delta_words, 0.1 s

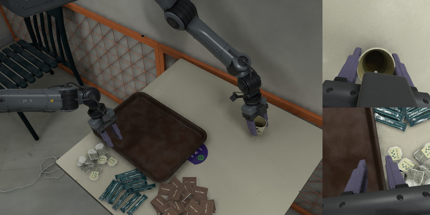R -252 1047 773, 32 90 -30, -67 0 -74, 36. L 319 1090 837, 25 92 -30, -78 0 -63, 57. Base. Camera 1879, -5 75 66, 100 7 0

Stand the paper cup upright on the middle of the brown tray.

R right 0 L tipaway 0 close 3 B500500500
